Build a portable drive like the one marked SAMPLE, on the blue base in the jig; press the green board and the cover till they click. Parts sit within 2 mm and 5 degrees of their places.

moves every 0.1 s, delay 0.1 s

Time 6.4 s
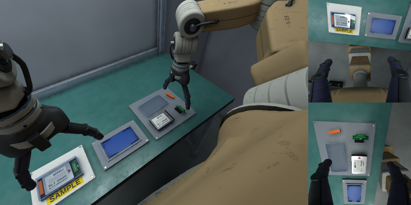C548 R523611358500600500559500419126t500428646i500571647e572525348 L452577279500600500571500570126t500575646i500426647e422494234

R507499504498499503500t500511500i500489500 L486499484
R511500506497500504500t500508499i500490499 L480499478
R513501507496500505500t500506500i500489500 L475499473
R514502508496500507500t500505500i500489500 L472499471
R514504508495500508500t500506500i500488500 L471499470
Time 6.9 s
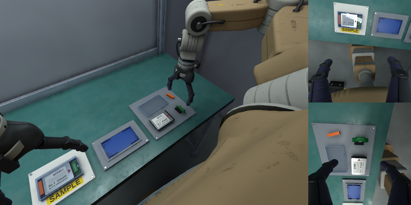C548 R529612362491599493559500420093t500443646i500553647e582530345 L441577267500600500571500570126t500575646i500426647e409494224

R514506508494500508500t500507500i500489500 L471499470e479495471
R513508508494500509500t500508500i500489500 L471499470e483491468
R512509507494500509500t500508500i500488500 L472498469e483495468
R511510506494500509500t500508500i500488500 L472498469e482500469
R511511506493500509500t500508500i500494500 L471499470e483503468
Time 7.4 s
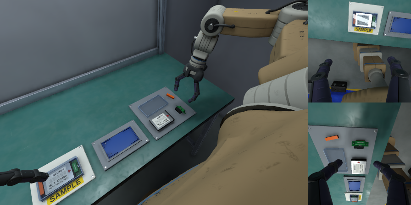C548 R535618366475595481560500420065t500455646i500536647e588535342 L426577252500600500571500570126t500575646i500426647e397492206

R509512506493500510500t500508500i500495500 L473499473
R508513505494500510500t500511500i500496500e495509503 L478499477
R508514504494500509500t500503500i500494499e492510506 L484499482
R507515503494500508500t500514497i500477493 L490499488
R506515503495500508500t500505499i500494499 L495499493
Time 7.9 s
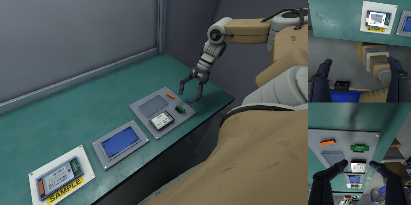C548 R539626370459586468560499420042t500467646i500525645e585539344 L415577242500600500571500570126t500575646i500426647e392494193

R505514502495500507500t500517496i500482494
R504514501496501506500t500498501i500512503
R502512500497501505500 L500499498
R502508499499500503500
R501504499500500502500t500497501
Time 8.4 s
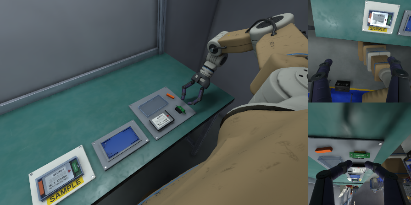C548 R541633370451579463560500420040t500471646i500527646e579544347 L415577241500600500571500570126t500575646i500426647e392494192

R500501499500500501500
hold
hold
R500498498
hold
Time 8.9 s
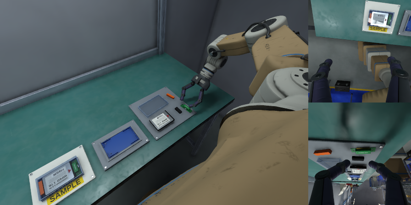C548 R541634371450578462560500420043t500470646i500529646e578545347 L415577241500600500571500570126t500575646i500426647e392494193

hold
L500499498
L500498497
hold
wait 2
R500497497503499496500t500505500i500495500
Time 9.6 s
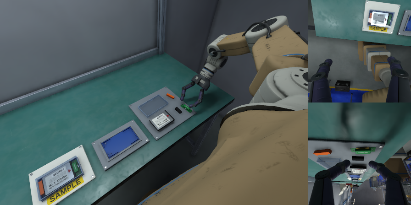C548 R541634371450578462560500420043t500470646i500529646e578545347 L415577241500600500571500570126t500575646i500426647e392494192

R500495496507498490500
R499493494513496483500t500505500
R499492494518494478500t500503499i500495499
R499492494520494476500t500513496i500482494
R499493495520494477500t500505499i500493499
